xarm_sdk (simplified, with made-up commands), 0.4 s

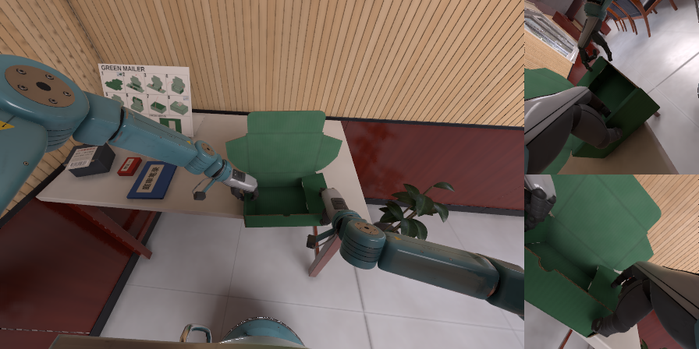R 462 -163 853, 36 0 -93, 93 -1 36, 46, tips 15 6 124, 15 90 125, 6 43 74. L 500 72 829, 9 -2 -100, -8 100 -3, 4, tips 14 -35 123, 15 -63 125, 6 -44 65. Base. Head 3 49. Camera 144 5 1357, 66 3 -75, 5 -100 0
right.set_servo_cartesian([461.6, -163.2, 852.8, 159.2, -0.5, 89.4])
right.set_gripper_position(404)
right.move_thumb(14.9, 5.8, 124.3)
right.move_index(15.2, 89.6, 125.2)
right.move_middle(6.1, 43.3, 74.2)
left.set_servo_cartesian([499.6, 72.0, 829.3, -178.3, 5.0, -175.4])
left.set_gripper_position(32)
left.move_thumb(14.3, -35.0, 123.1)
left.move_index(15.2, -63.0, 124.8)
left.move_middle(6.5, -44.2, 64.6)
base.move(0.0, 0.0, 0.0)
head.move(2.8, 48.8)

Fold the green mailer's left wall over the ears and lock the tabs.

right.set_servo_cartesian([460.9, -167.4, 838.4, 162.2, -0.2, 88.7])
right.set_gripper_position(269)
right.move_thumb(14.9, 6.2, 124.3)
right.move_index(15.2, 75.6, 125.2)
right.move_middle(6.1, 43.3, 74.4)
left.set_servo_cartesian([500.6, 69.7, 824.9, -192.4, 3.8, -175.7])
left.set_gripper_position(0)
left.move_thumb(19.5, -67.8, 106.5)
left.move_index(21.3, -29.7, 107.7)
left.move_middle(6.5, -45.1, 63.4)
head.move(2.8, 48.7)
